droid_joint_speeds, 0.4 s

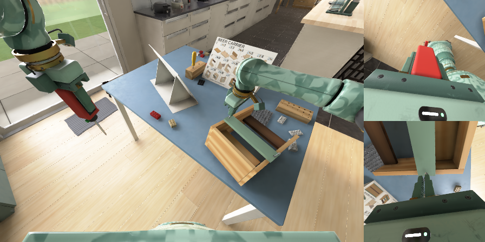R joints 84 39 -86 90 105 -100 -136, 537 -218 205, 13 -4 -99, -62 77 -11, 5. L joints 120 60 -100 117 144 -115 79, 401 273 377, 1 -2 -100, -26 -96 2, 42. Torso joints 383. Base. Head 0 50. Camera 128 0 635, 64 0 -77, 0 -100 0

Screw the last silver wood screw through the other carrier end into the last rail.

[-0.02, 0.00, 0.00, 0.00, -0.02, 0.01, 0.00, 1.00, 0.00, 0.00, 0.00, 0.00, 0.00, 0.00, 0.00, 0.71, 0.000, 0.000, 0.000, 0.000, 0.00, 0.00]
